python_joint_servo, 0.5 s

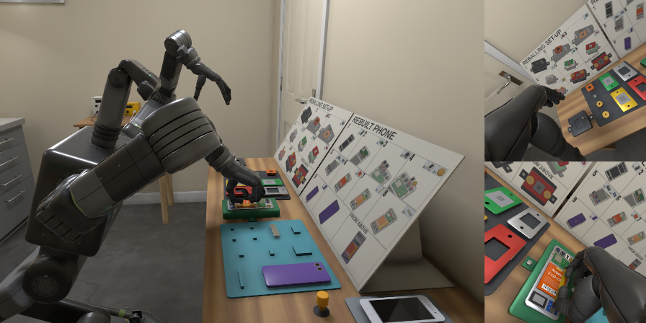R joints 149 27 -109 124 -101 76 -80, 499 -54 30, 3 0 -100, 100 -4 3, 7, tips 18 31 106, 18 63 108, 6 43 74, -10 40 66, -21 39 60. L joints 160 62 -76 107 103 -111 48, 419 291 271, 0 0 -100, -100 0 0, 96, tips 15 12 123, 21 -106 124, 4 -106 125, -13 -107 122, -28 -104 102. Torso joints 74. Base. Camera 387 -841 419, 12 94 -31, 99 -13 0
right.servo_j([2.609, 0.470, -1.903, 2.160, -1.759, 1.323, -1.392])
right.gripper.move(0.007)
right.move_thumb(0.018, 0.031, 0.106)
right.move_index(0.018, 0.063, 0.108)
right.move_middle(0.006, 0.043, 0.074)
right.move_ring(-0.010, 0.040, 0.066)
right.move_little(-0.021, 0.039, 0.060)
left.servo_j([2.793, 1.075, -1.332, 1.863, 1.803, -1.942, 0.844])
left.gripper.move(0.096)
left.move_thumb(0.015, 0.012, 0.123)
left.move_index(0.021, -0.106, 0.124)
left.move_middle(0.004, -0.106, 0.125)
left.move_ring(-0.013, -0.107, 0.122)
left.move_little(-0.028, -0.104, 0.102)
torso.move(0.074)
base.move(0.000, 0.000, 0.000)

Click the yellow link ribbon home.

right.servo_j([2.595, 0.485, -1.908, 2.174, -1.781, 1.301, -1.412])
right.move_index(0.018, 0.062, 0.107)
